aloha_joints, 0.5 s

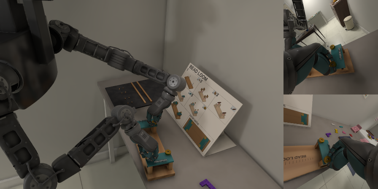R joints 27 23 -46 109 2 -95 65, 523 -112 97, 1 1 -100, 94 -33 0, 13, tips 11 30 123, 23 62 125, 6 54 123, -10 43 56. L joints 56 21 -58 63 90 -100 -102, 529 111 96, 0 1 -100, 75 66 0, 17, tips 19 -29 124, 24 -63 126, 5 -59 124, -10 -42 56. Torso joints 411. Base. Camera 587 -791 866, -11 82 -56, 99 14 0
[0.984, 0.359, -1.008, 1.098, 1.564, -1.750, -1.778, 0.18, 0.019, -0.029, 0.124, 0.024, -0.063, 0.126, 0.005, -0.059, 0.124, -0.010, -0.042, 0.056, 0.471, 0.396, -0.807, 1.898, 0.028, -1.652, 1.134, 0.13, 0.011, 0.030, 0.123, 0.023, 0.062, 0.125, 0.006, 0.054, 0.123, -0.010, 0.043, 0.056, 0.411, 0.000, 0.000, 0.000]

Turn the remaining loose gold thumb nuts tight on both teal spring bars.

[1.003, 0.336, -1.025, 1.065, 1.559, -1.789, -1.849, 0.02, 0.015, -0.037, 0.123, 0.023, -0.056, 0.124, 0.006, -0.057, 0.124, -0.010, -0.043, 0.056, 0.476, 0.364, -0.807, 1.877, -0.010, -1.695, 1.181, 0.00, 0.016, 0.037, 0.122, 0.023, 0.057, 0.124, 0.006, 0.053, 0.123, -0.010, 0.042, 0.057, 0.411, 0.000, 0.000, 0.000]
